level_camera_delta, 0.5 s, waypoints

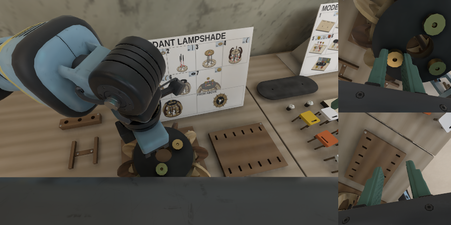R 417 282 196, 0 100 0, 83 1 -55, 36. L -48 335 132, -1 100 0, 49 0 -87, 22. Base. Head 0 57. Camera 531, 0 84 54, 100 0 0

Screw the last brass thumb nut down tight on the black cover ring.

R500500500 L502500501500543499515 B500500500
